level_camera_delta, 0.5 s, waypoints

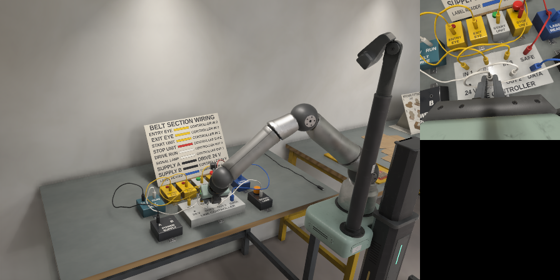R 19 799 1241, -20 80 57, 95 1 33, 12. Base. Camera 882, 1 39 92, 100 -3 0

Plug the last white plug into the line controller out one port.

R500518500500500500488 B500500500
